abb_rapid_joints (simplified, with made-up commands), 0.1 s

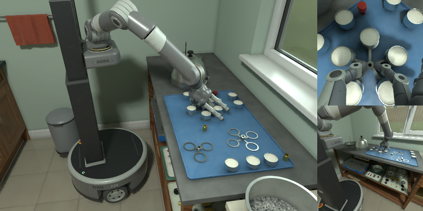R joints 77 64 35 84 -15 44 -10, 538 -431 813, 41 26 -87, 53 -85 0, 15, tips 0 -20 175, 30 126 156, 0 18 177, -30 126 156. Torso joints 780. Base. Camera -8 -1380 1508, 25 81 -54, 95 -30 -2
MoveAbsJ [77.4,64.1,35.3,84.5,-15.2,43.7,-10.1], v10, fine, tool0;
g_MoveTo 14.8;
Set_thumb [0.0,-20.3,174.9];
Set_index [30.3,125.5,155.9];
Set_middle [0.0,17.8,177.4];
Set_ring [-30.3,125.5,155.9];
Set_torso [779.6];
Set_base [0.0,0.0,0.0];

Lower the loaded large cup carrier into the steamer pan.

MoveAbsJ [77.5,63.6,35.4,84.5,-15.2,44.3,-10.2], v50, fine, tool0;
g_MoveTo 0.4;
Set_thumb [0.0,0.6,165.6];
Set_index [30.3,125.8,155.6];
Set_middle [0.0,-14.1,161.1];
Set_ring [-30.3,125.8,155.6];
